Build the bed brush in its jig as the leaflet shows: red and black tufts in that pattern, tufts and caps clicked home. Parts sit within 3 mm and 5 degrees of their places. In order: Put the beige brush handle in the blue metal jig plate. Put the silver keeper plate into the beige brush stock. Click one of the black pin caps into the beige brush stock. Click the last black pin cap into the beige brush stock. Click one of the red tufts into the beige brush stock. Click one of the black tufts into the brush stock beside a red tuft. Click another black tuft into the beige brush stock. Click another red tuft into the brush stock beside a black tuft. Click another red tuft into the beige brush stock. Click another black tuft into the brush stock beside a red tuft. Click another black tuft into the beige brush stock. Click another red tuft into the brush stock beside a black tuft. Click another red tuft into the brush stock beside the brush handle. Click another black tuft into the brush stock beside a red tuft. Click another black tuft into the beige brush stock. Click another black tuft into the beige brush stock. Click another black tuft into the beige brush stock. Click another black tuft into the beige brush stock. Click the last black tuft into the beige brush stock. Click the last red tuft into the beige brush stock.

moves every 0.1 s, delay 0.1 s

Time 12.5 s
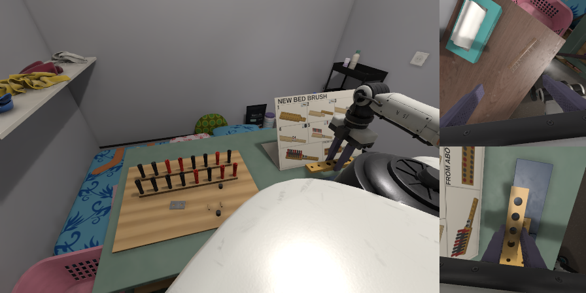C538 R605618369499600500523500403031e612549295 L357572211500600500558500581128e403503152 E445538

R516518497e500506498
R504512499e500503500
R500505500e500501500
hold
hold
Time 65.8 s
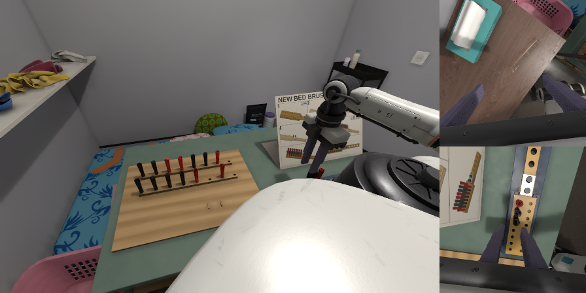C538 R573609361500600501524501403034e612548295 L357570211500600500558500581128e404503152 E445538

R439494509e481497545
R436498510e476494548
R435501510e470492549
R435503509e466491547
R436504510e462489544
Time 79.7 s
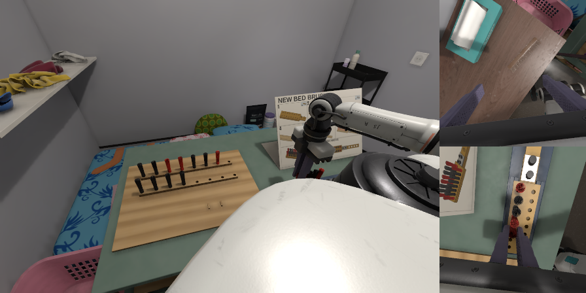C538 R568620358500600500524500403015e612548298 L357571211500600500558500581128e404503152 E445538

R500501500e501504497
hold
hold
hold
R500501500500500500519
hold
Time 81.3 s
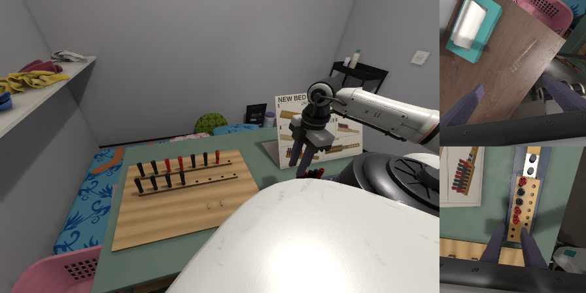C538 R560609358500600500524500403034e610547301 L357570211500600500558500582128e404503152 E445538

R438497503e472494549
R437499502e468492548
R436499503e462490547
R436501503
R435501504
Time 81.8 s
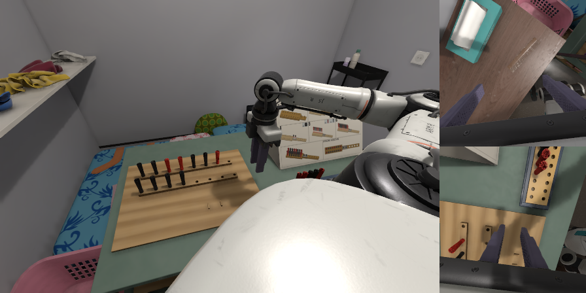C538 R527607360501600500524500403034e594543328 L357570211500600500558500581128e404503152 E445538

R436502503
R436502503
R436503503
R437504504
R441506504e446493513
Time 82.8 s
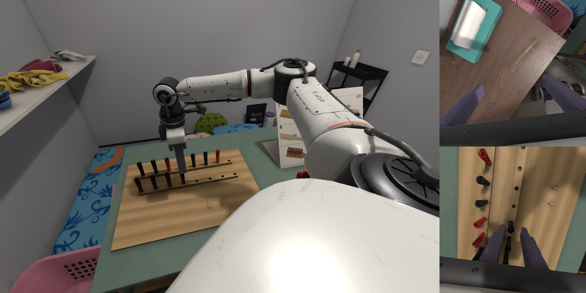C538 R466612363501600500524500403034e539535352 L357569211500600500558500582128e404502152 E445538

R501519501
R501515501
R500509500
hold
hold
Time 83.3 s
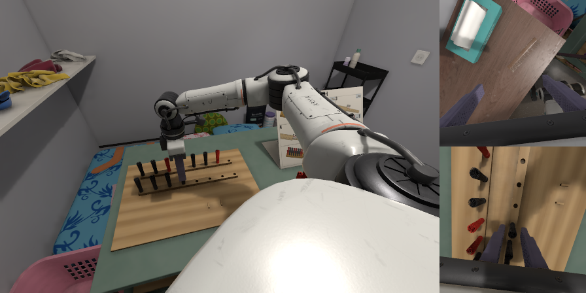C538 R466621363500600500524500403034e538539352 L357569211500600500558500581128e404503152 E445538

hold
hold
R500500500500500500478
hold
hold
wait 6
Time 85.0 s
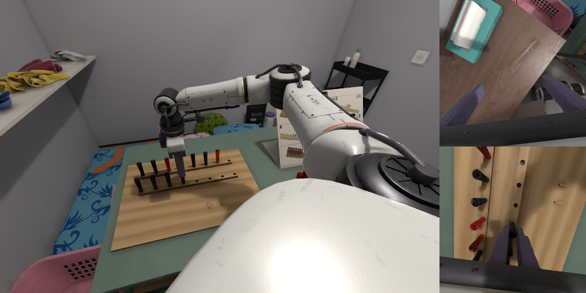C538 R466617363500600500524500403016e539537352 L357569211500600500558500582128e404503152 E445538

R535484498
R551487496
R559490496
R563494496e559503481
R564496495
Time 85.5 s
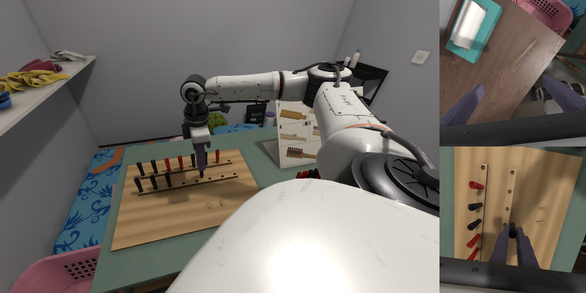C538 R487609362499600501524501403016e561537348 L357569211500600500558500582128e404503152 E445538

R564496495
R564497495
R564498496
R564499496e544512456
R564499496e540513452
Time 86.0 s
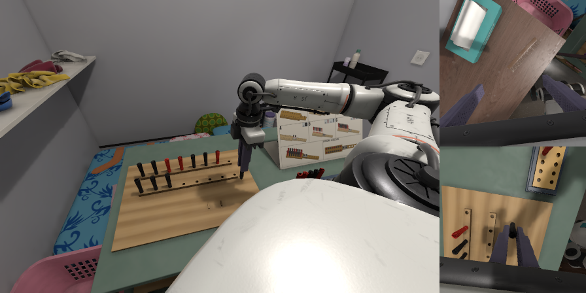C538 R522608359499600501524501403016e592542330 L357570211500600500558500581128e404503152 E445538

R563501495e534509451
R560503495e527506453
R551507497e518505462
R539511498e511504472
R522513499
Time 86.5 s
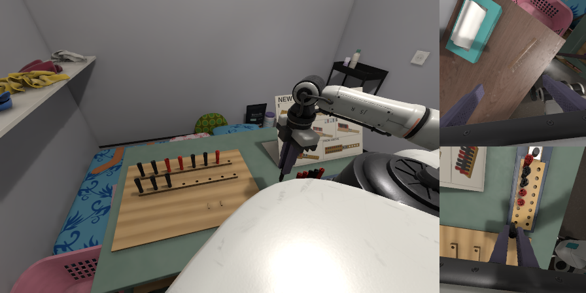C538 R555609356499600500524500403016e609547304 L357570211500600500558500581128e404503152 E445538

R509513500
R502509500
hold
hold
hold
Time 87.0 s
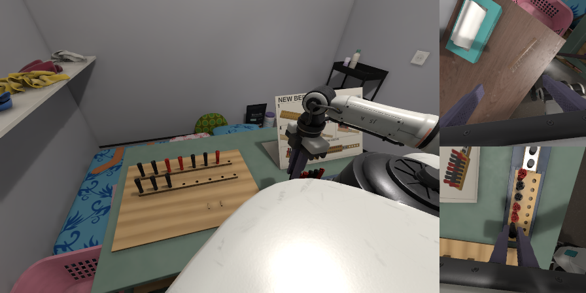C538 R561614356500600500524500403016e611548299 L357570211500600500558500582128e404503152 E445538

R503500500500500500490
R506501501
R504503501
R501505500
R500507500
R500508500
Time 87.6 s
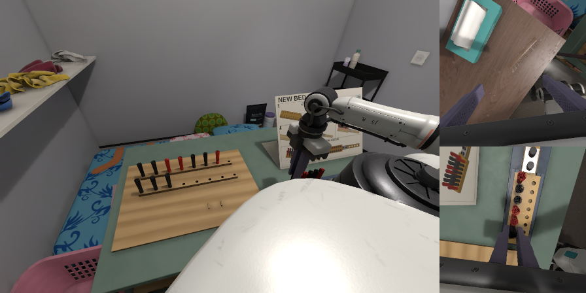C538 R562616356500600500524500403015e611547299 L357570211500600500558500582128e404503152 E445538

R500508500
R500508500
R500509500e500504499
R500509500
R500510500
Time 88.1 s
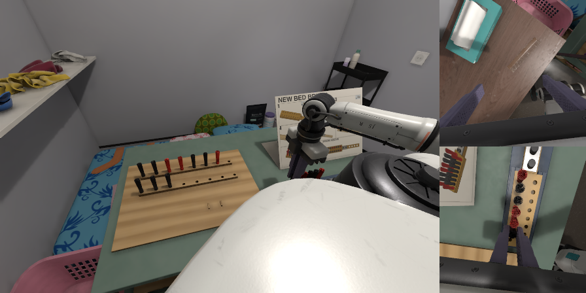C538 R562619356500600500524500403015e611548299 L357570211500600500558500582128e404503152 E445538

R500508500
R500504500
R500500500
hold
hold
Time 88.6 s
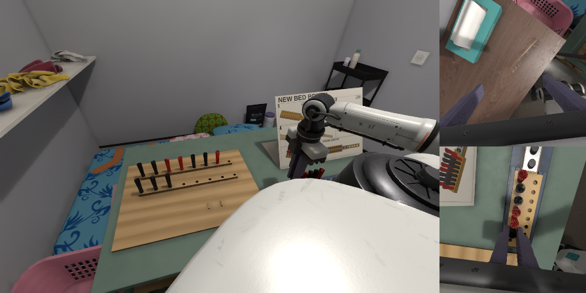C538 R562619356500600500524500403015e611548299 L357570211500600500558500582128e404503152 E445538

R500499500
hold
hold
R500500500500500500519
hold
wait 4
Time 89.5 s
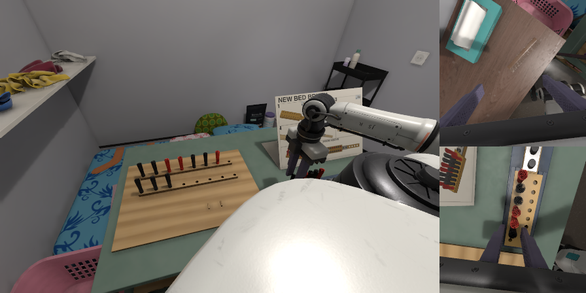C538 R562619356500600500524500403034e611548299 L357570211500600500558500581128e404503152 E445538

R500498500
R500490500
R499482500
R493479500e499501504
R484480500
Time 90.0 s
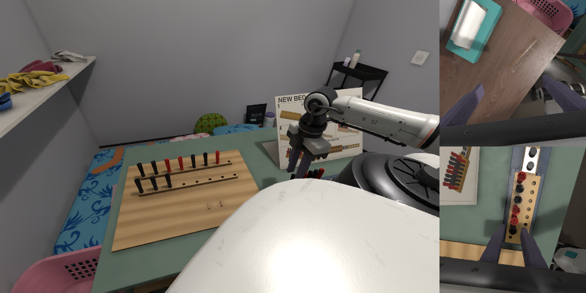C538 R562614356500600500524500403034e611547299 L357570211500600500558500582128e404503152 E445538

R465484502
R447490502
R437495502e474495549
R434497502e467495551
R433498503e460490551
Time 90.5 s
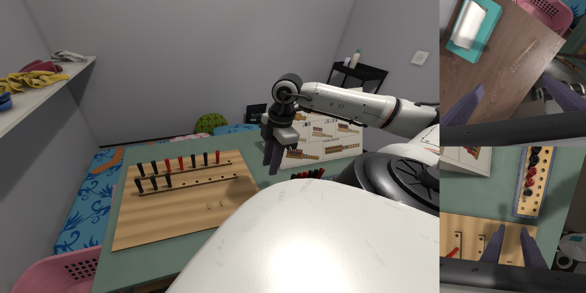C538 R537607357501600500524500403034e603545316 L357570211500600500558500581128e404503152 E445538

R432500502e454488548
R432501501
R433501502
R433501503
R432501503
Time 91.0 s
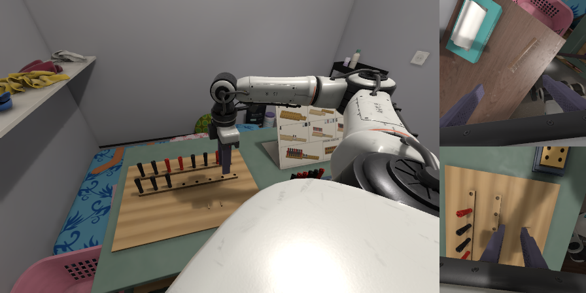C538 R499607358501600500524500403034e576539342 L357570211500600500558500582128e404503152 E445538

R432503503
R433504503e436494513
R437506503e441494506
R444508503
R458510503
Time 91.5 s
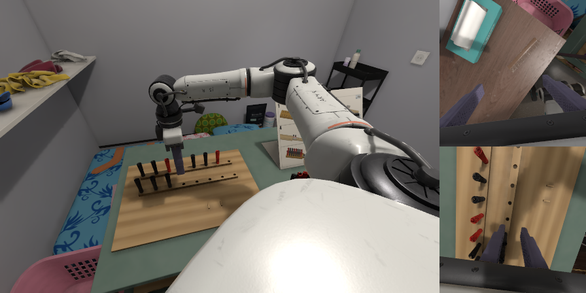C538 R463609360501600500524499403034e540534352 L357570211500600500558500582128e404502152 E445538

R473514502
R488519502
R497521502
R500519501
R501516500
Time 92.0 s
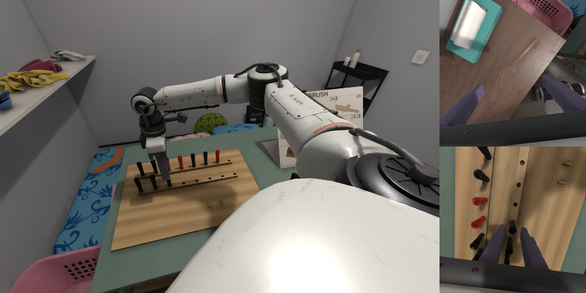C538 R453618360501600500524500403034e526537351 L357569211500600500558500582128e404502152 E445538

R500509500
hold
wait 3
R500500501500500500478
hold
R500500500
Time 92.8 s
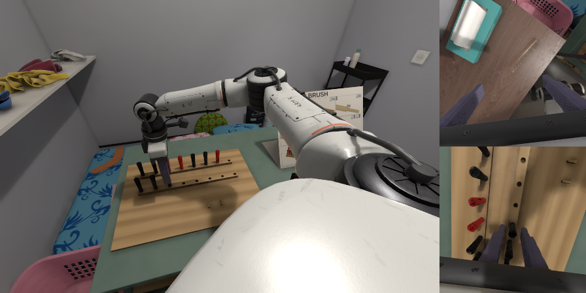C538 R453621360500600500524500403034e526539351 L357569211500600500558500582128e404502152 E445538

hold
hold
hold
R500495500
R500485500
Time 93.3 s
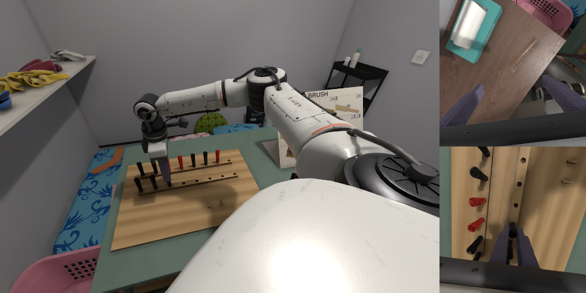C538 R453621360500600500524500403016e526539351 L357569211500600500558500582128e404502152 E445538

R505479500
R514480499
R530483498
R548486498
R561490497
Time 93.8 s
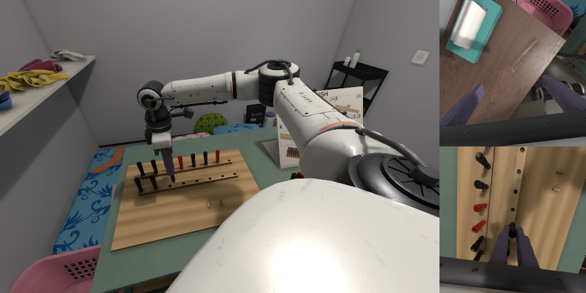C538 R460612360500600501524501403016e535536352 L357569211500600500558500582128e404502152 E445538

R565492497
R567494496
R567496496
R567497497
R567497497
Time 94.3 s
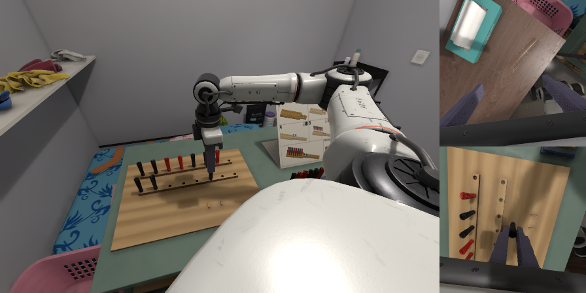C538 R495607358499600501524501403016e570538345 L357569211500600500558500582128e404503152 E445538

R567498497e555514459
R568499497
R567501496
R567503496e539511448
R561505497e529512452
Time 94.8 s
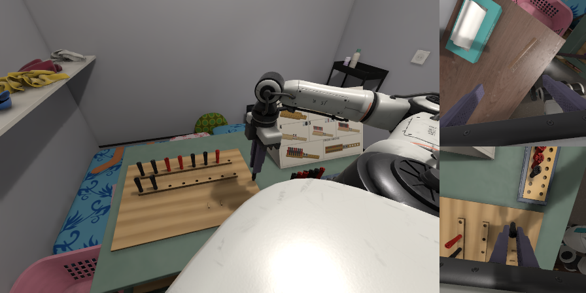C538 R532607356499600500524501403016e599545321 L357569211500600500558500582128e404503152 E445538

R551508498
R534512499
R517515500
R506512500
hold
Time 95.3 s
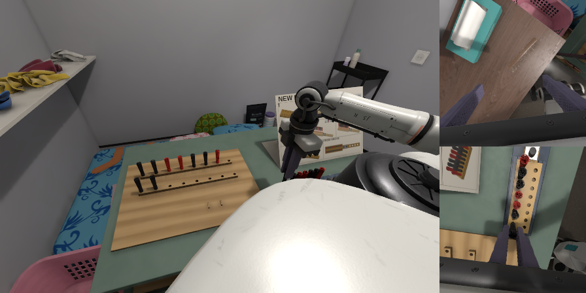C538 R555612354500600500524500403016e609548303 L357569211500600500558500581128e404503152 E445538

hold
hold
R503501502500500500490
R505502503
R504503501
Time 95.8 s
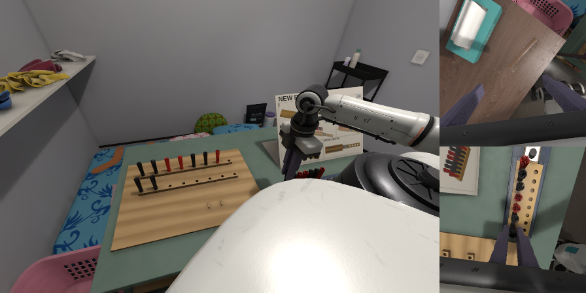C538 R556614355500600500524500403016e610548302 L357569211500600500558500582128e404503152 E445538

R501504500
R500506500
R500508500
R500509500e500504499
R500508500
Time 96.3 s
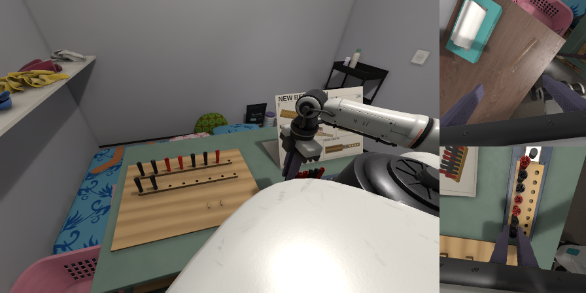C538 R557617355500600500524500403015e610548302 L357569211500600500558500582128e404503152 E445538

R500508500
R500509500
R500510500
R500508500
R500504500
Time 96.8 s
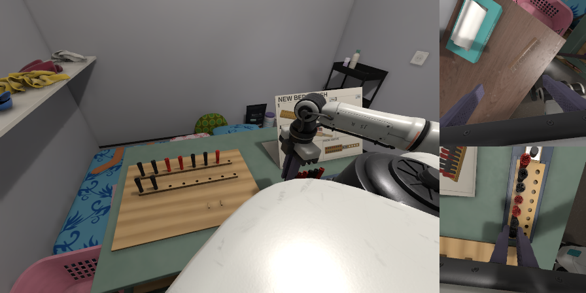C538 R557619355501600500524500403015e610549303 L357570211500600500558500581128e404503152 E445538

R500500500
hold
hold
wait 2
R500500500500500500519
hold
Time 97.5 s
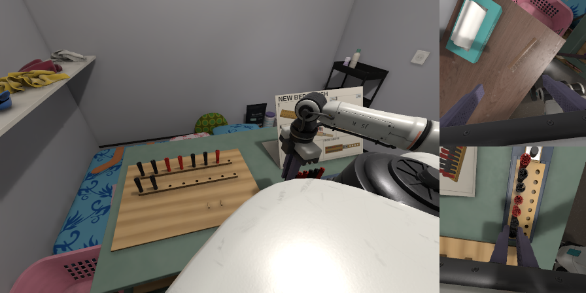C538 R557618355500600500524500403015e610549302 L357569211500600500558500582128e404503152 E445538

hold
hold
hold
hold
R500495501
R500487501
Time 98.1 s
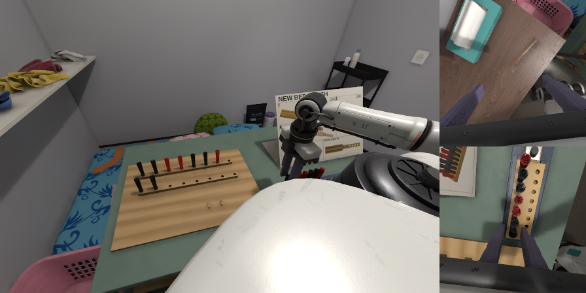C538 R557618355500600500524500403034e610549302 L357569211500600500558500581128e404503152 E445538

R498480501e499500503
R494476503e497503507
R483478510
R467484520
R455490527
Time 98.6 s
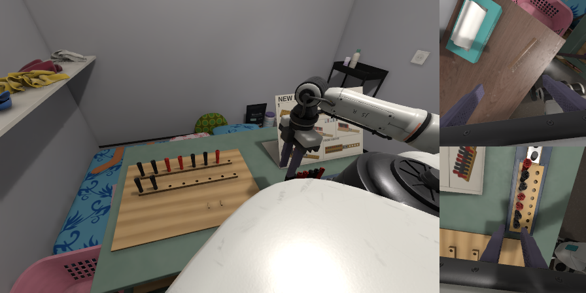C538 R553608357500600500524500403034e608549306 L357569211500600500558500581128e404503152 E445538

R450495530e467491550
R448500532e463490547
R447502532e458489543
R447504531
R448505532
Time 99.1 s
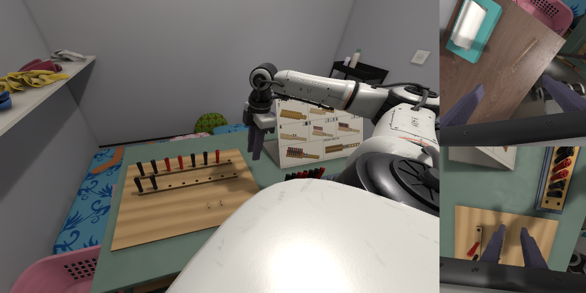C538 R526605374501600499524499403034e588542333 L357569211500600500558500582128e404502152 E445538

R451507531
R455509528
R464511522
R476514515
R488517509
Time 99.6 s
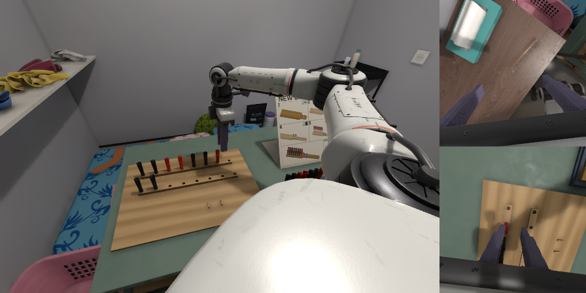C538 R501609389501600499524499403034e563538348 L357569211500600500558500582128e404502152 E445538

R496521504
R500521502
R500518501
R500512500
hold
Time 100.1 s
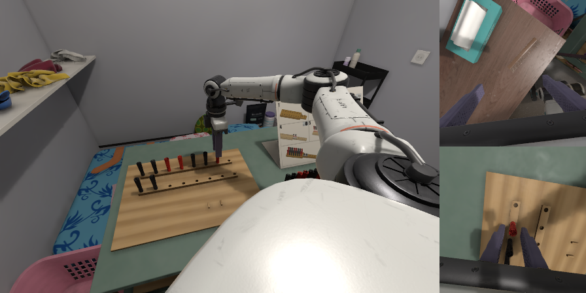C538 R497620391501600500524500403034e558540350 L357569211500600500558500581128e404502152 E445538

hold
hold
hold
R500500500500500500478
hold
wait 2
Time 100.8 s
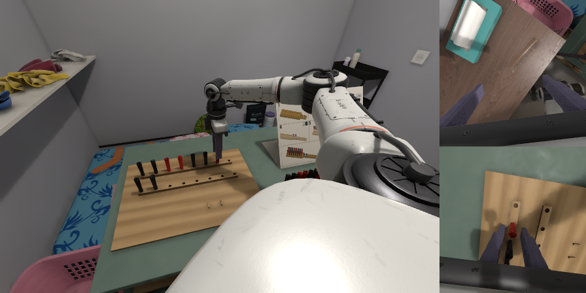C538 R497621391500600500524500403034e558540350 L357569211500600500558500582128e404502152 E445538

hold
hold
R500495500
R500486500
R503479498
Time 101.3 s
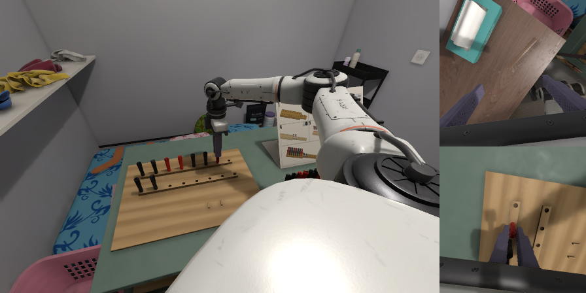C538 R497619391500600500524500403016e558540349 L357569211500600500558500582128e404502152 E445538

R509476493
R521478485
R536483475
R546488468
R550493464
